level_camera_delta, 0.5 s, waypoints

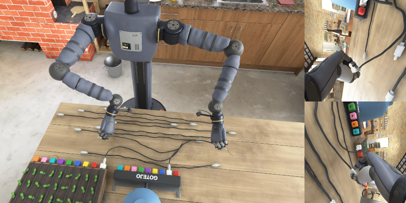R -273 930 468, -58 80 -17, 21 -6 -98, 2, tips 15 34 124, 16 59 125, 7 44 68, -10 41 60, -21 40 54. L 375 908 398, 52 79 -32, 45 6 89, 2, tips 15 -34 124, 16 -58 126, 7 -44 67, -10 -41 60, -21 -41 54. Base. Camera 990, 0 79 61, 100 -1 0

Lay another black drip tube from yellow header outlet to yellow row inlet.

R487477482497440500498t501504499i501495499m500500499r500500500l500500500 L379499493499566502498t501495499i501505499m500500500r500500500l501500500 B500500500
